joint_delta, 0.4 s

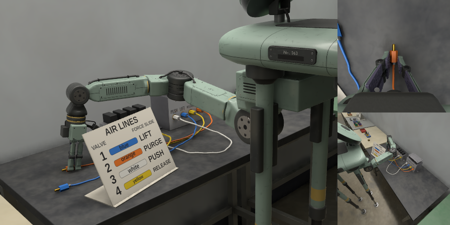R joints 6 100 -90 80 101 -81 -5, 723 380 22, 3 19 -98, 98 -19 0, 18. Torso joints 618. Base. Camera -536 954 593, 75 -60 -29, -64 -77 -7

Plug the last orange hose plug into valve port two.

R508501505512497506504482 B500500500
